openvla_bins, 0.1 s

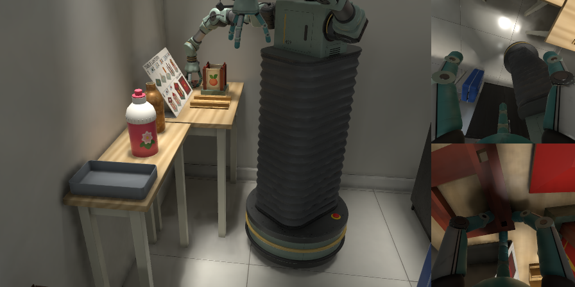R -140 -362 2295, 2 89 45, 66 33 -68, 34, tips 0 -25 146, 21 13 145, -21 13 146. L 106 -368 1313, 2 89 45, -59 -35 72, 142, tips 0 82 147, 71 -41 147, -71 -41 147. Base. Camera 1465, -2 -89 -45

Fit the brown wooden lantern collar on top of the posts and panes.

128 118 123 128 128 128 34 128 128 128 128 128 128 128 128 128 128 128 128 128 128 128 255 128 128 128 128 128 128 128 128 128 128 128 128
